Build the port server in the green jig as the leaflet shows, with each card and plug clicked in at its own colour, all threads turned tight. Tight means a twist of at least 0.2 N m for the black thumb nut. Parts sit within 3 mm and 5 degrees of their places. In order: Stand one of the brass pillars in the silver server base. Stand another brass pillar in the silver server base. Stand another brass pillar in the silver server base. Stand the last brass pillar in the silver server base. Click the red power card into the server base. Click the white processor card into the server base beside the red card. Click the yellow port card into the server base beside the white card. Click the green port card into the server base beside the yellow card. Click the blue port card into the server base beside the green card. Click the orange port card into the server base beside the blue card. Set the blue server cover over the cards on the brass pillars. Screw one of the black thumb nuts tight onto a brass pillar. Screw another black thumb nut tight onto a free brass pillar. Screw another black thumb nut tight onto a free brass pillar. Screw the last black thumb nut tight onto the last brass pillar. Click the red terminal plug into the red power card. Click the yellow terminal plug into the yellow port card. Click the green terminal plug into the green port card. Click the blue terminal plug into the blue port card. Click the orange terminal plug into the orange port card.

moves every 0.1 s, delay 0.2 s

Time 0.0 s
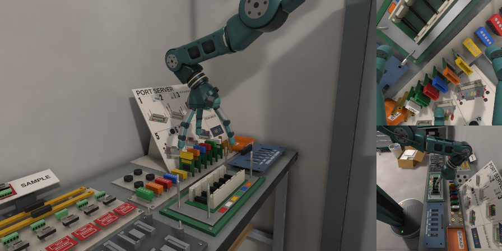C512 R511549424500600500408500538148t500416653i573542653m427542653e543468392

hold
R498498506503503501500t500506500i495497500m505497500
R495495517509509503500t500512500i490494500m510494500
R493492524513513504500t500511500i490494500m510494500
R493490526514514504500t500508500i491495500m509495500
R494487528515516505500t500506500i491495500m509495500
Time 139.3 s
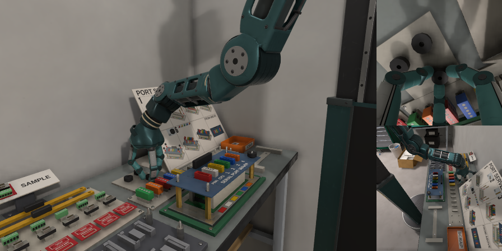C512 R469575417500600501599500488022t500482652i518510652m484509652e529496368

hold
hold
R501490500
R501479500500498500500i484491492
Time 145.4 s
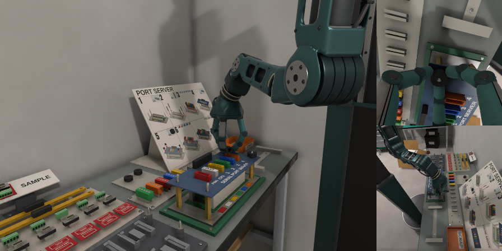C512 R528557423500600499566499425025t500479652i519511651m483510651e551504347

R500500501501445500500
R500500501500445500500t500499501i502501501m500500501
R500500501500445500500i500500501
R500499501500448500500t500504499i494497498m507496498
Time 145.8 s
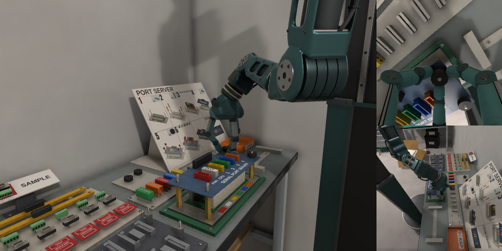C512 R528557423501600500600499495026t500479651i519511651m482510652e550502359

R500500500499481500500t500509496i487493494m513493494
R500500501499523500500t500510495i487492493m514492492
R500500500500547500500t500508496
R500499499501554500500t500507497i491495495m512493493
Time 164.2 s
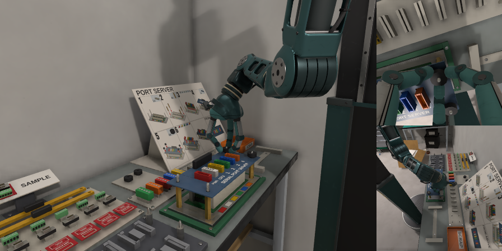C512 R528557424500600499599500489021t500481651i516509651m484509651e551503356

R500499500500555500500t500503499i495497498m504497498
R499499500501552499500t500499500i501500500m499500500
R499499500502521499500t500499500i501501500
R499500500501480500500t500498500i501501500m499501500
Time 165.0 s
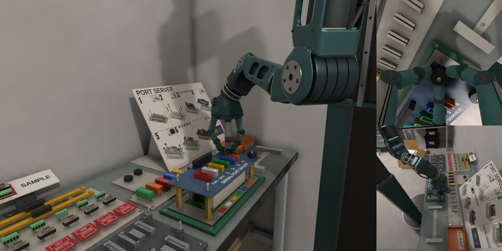C512 R528557423501600500592499461026t500478651i518510652m482511652e551503351

R500500500499444500500t500500501
R500499500499445500500t500502499i496498498m504498498
R500500500499473500500t500508497i489494495m510494495
R500500500500518500500t500509496i488493494m512493494
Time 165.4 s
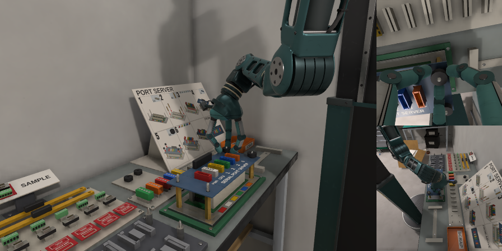C512 R528557423501600500591499542026t500478652i518510652m482511652e550501365

R500500500500546500500i489494494m512493494
R500499499500554501500t500507497i489494495m512493494
R500500499500555500500t500509497i488493494m514492494
R499500500500555500500t500508497m512493494
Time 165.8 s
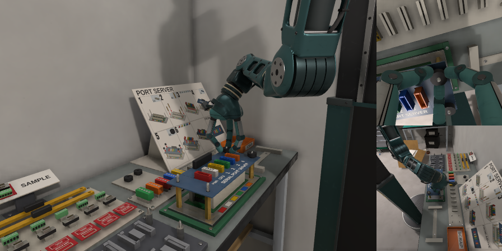C512 R528557424501600499600499493021t500481651i515509651m483510651e551502357

R499500500501555500500t500504498i494497497m506497497
R500500500501554499500t500499500i500500499m500500499
R499499500501529500500i501500500m499500500
R499500500501487500500t500499500i501501500m499500500
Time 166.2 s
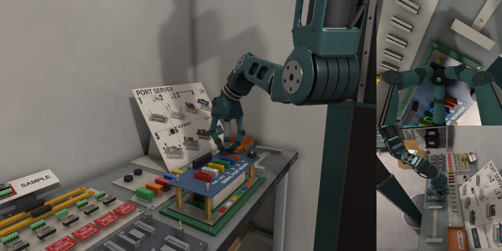C512 R528557423500600498563499422022t500480651i516509651m483510651e551504346

R500500500500458500500
R500500501500447500500
R500500501500445500500
R500500500500445500500
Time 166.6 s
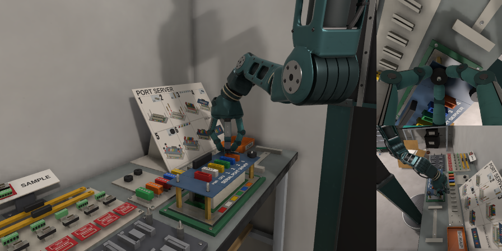C512 R528557423500600499590499457025t500479651i518510651m482510651e551503351

R500500500500445500500t500502501i499499501m498501501
R500500501500445500500t500501500i497498499m503498499
R500499500499455500500t500505498i491495496m509495496
R500500500499477500500t500509496i487493493m514492493
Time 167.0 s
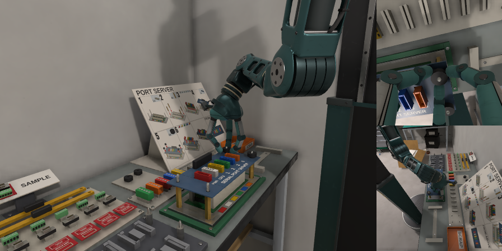C512 R528557424501600501592499538025t500479652i517510652m481511652e550501364

Rt500507497i490494495m510494495
R500499500
Ri490494495m510494495
Rt500504498i492495496m508495496
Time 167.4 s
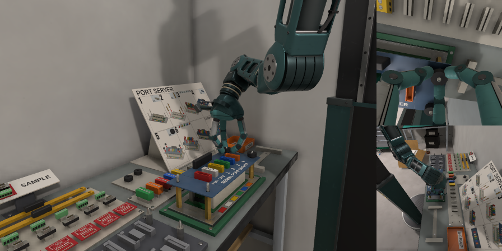C512 R528557423501600500583500556021t500481651i516509651m483510651e549500368

Ri493496496m507496497
R500499500500507500500
R500499500500521500500
R500499500500535500500
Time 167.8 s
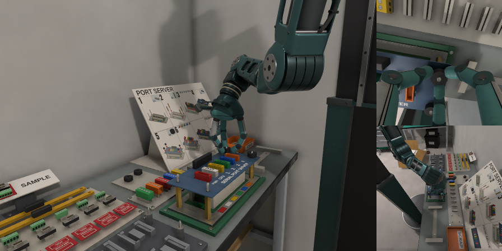C512 R528557424501600500585500553022t500480651i516509651m483510651e549500367

R500500500501547500500
R500500500501553500500
R500499500500555500500i493495497m508495496
R500499500500555500500t500502499i496497498m504498498
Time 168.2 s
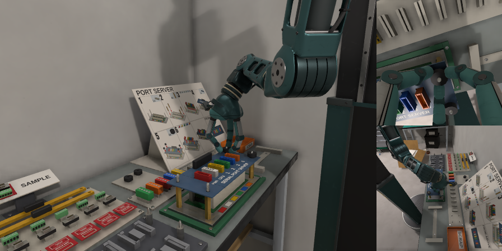C512 R528557424501600499599499490022t500480651i516509651m483510651e551503356

R500500500501555500500t500501500i499500500m499500500
R500499500501535501500t500499500i501500500
R500499500501500501500t500499500i501501500m499500500
R500500499500471500500
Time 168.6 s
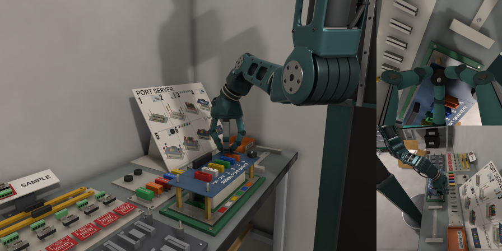C512 R528557424500600499569500427024t500480651i517510651m482510652e551504346

R500501500500454499500
R500501500500446500500
R500500501500445500500
R499499501499445500500t500502501i502501501m502499501
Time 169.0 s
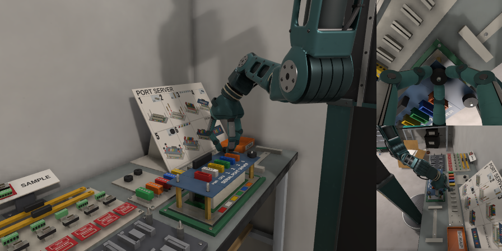C512 R528557423501600500598499479025t500479651i518510651m482511652e551503354

R499500500499444500500t500500501
R500500500500464501500t500502499i497498499m504498498
R500500500500500500500t500506497i490494496m509495495
R500500500499530499500t500509496i486492493m514492492
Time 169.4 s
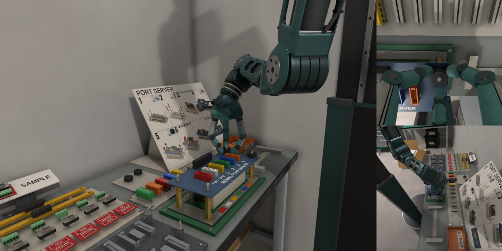C512 R528557424500600500587500549025t500479652i518511652m482510653e550500366

R500499500500547500500t500504498i493496497m508495496
R500499500500554500500
R500499500500555500500
R500500500501555500500t500503499i497498499m504498498
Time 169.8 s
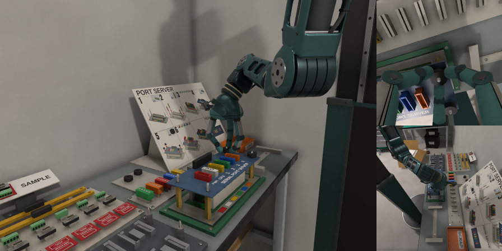C512 R528557424501600499599499490022t500480651i516509651m483510651e551502357

R500500499501555500500t500501500i499500500m499500500
R499500499501535500500t500499500i501500500
R499500500501500500500t500499500i501501500m499501500
R499500500500471500500t500499500
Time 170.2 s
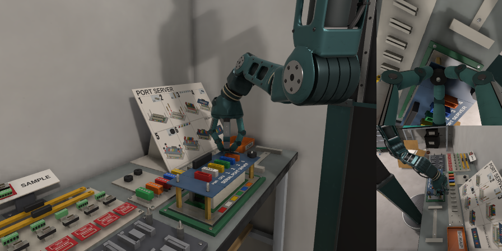C512 R528557424500600499569500427024t500480651i517510652m482511652e551504346

R500500500500454500500
R500500501500447500500
R500500501500445500500i499500499
R500500500500445500500t500498501i501501501m500500501
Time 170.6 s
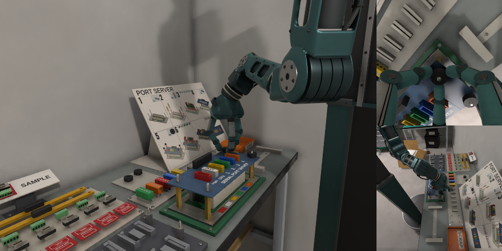C512 R528557424501600500598499479026t500479651i518510652m481511652e551503354

R500500500499445500500t500502499i496498498m505497498
R500500500499465500500t500507497i490494495m510494495
R500500500499500500500t500511496i486492493m514492493
R500500500500529500500
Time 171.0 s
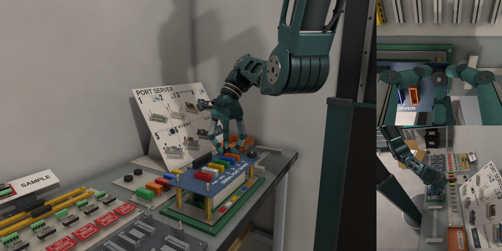C512 R528557424500600500588500548022t500480651i516509651m483510651e550500366

R500499499500547500500t500508497
R500499499500554500500i489494495
R500500499500556500500
R499500499501556500500t500504498i494497497m507496497
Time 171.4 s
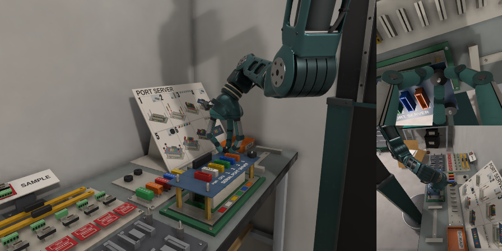C512 R528557424501600499600499491021t500481651i515509651m483510651e551502357

R499500500501556500500t500501500i501500500m499500500
R499499501501536500500t500501500m498501500
R499500501501500500500t500500499i501500500m498501500
R500500500500471500500
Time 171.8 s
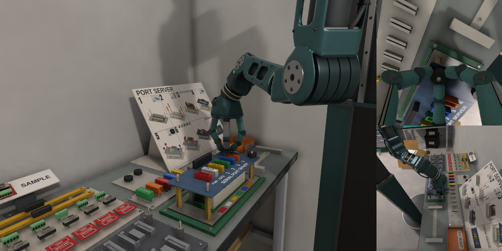C512 R528557424500600499569499427024t500480652i517510651m482510651e551504346

R501500499500454500500
R500500500500447500500
R500500501500445500500
R500500501500444500500t500496502i502501501m502499501
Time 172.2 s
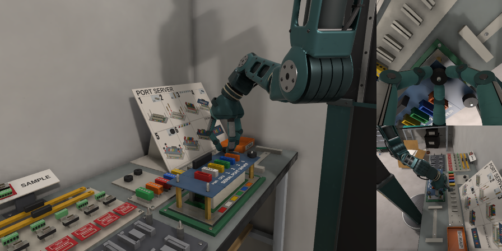C512 R528557423501600500598499478025t500479651i518510651m482511651e551503354

R500500500500445500500t500501500i497498499m503498499
R500499500499457501500t500506498i491495496m509495496
R500499500499479500500t500510496i487492493m513493493
hold
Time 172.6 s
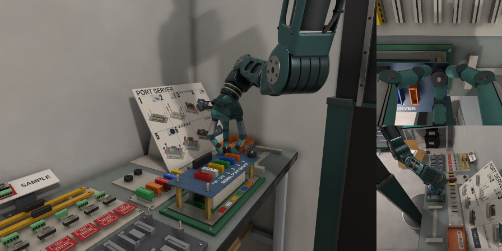C512 R528557424500600500585500552023t500480651i517510651m483510651e549500367

R499499500500500500500t500509497i487493494m511493494
hold
Rt500508497
R499500500500512500500t500513494i481489489m518490490
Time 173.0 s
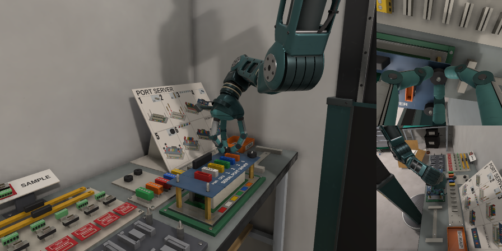C512 R528557424500600500583500556021t500481651i516509651m484509651e549500368

R500500500500534499500t500515492i479488487m520489488
R500500500500550499500
R499500499501556500500t500516492
R499499500501556500500
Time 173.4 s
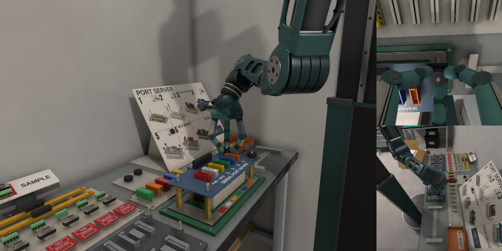C512 R528557424501600499599499516019t500481651i515508651m484509651e550502361

R499499500501556500500
R500500501501543500500
R500500499501521501500t500514493m521488487
hold
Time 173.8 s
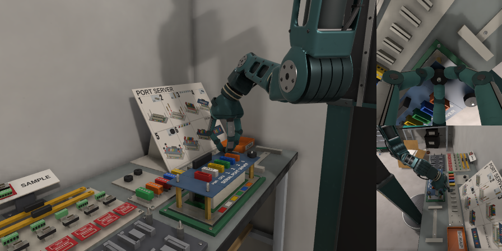C512 R528557424500600499583499444019t500483650i515509651m483510651e551503349

R499500499500502500500
R499500499
hold
R499500498500511499500
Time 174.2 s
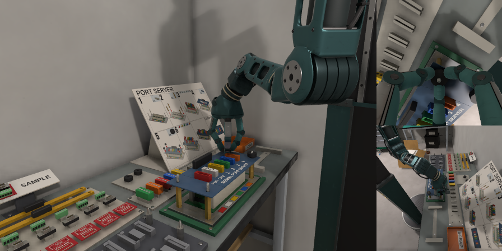C512 R528557424500600500580500440019t500483650i515509651m483510651e551504348

R500500498500528499500
R499500499500531500500t500512493i479490487
R499500501501517500500t500515492i480490487
R499500502i480490488m520489488
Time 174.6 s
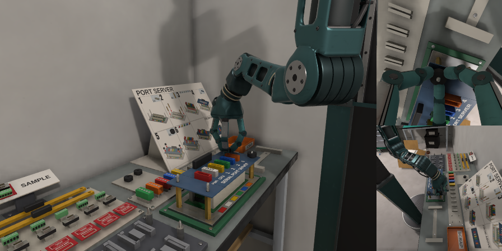C512 R528557423500600499559499419020t500480651i515508651m484509651e551504345

R499500502500502500500i479490488
Ri479490488
Rt500515493i479489487
Rt500508497i489494495m511494495
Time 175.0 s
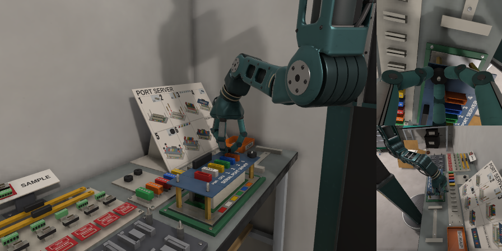C512 R528557423499600500556500417020t500481650i515509651m484509651e551504344

R500499501t500499500i499500500m501500500
Ri501500500m499500500
R500499501t500498500m499501500
R500498501t500498500i501500499m499501499
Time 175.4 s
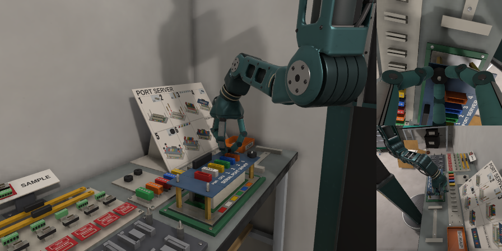C512 R528557423500600500555500417023t500480651i517510652m483510652e551504344

R500497500t500497500i501501499m499501499
R500492500t500499500i502501499m498501499
R500483499500499500500
R496476499500497500500t500498501i503502501m497502501
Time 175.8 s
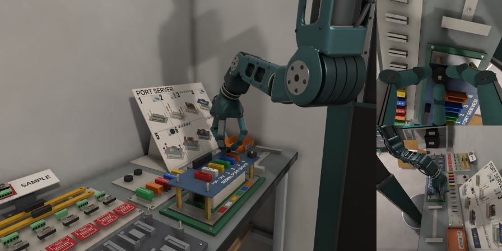C512 R528555424500600500555500417027t500477651i519511651m481511651e551504345

R489473499500494499500t500497501i503502501
R477480497499493499500i502501501
R463493496499492500500t500498501i501501501m499501501
R453503494500492500500
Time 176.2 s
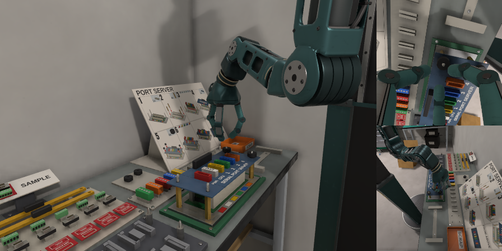C512 R523545423500600500561500421033t500475652i522513652m478513652e550504348

R450507494500492500500
R448509494500492501500
R448509494500492501500
R448510493500492501500
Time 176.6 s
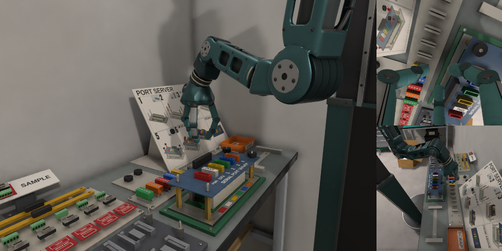C512 R501547421501600500571499429035t500474652i522513652m477513652e545503353

R448510493500492501500
R449509494500492501500
R448509494500492501500
R449510494500492501500
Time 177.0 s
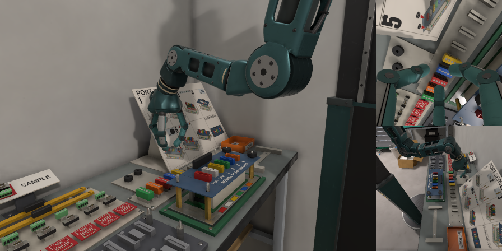C512 R478552419501600500579499438035t500474652i522513652m477513652e536500359

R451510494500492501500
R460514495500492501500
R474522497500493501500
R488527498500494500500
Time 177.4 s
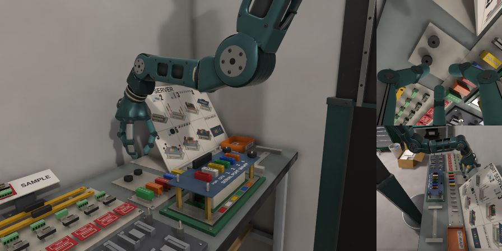C512 R457557416501600499586499449035t500474652i522513652m477513652e523495366

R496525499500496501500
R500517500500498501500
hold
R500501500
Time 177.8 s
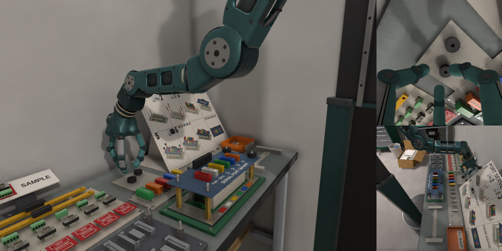C512 R454567416501600499589499454035t500474652i522513652m477513652e519493368

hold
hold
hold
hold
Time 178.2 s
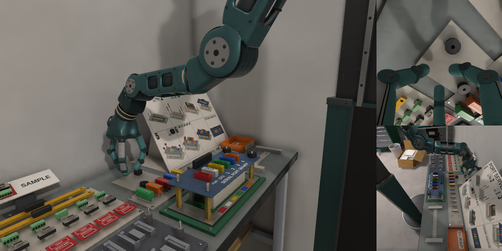C512 R454568416500600499589499454035t500474652i522513652m477513652e519493368

R500499500500496500500
R500497500501491500500
R500495500501487500500
R500494500500484500500
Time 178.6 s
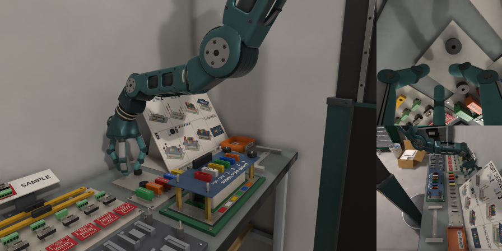C512 R454567416500600500592500460035t500474652i522513652m477513652e519493368

R500494500500482501500
R501496499501482501500
R503498498501482500500
R505500497500482500500
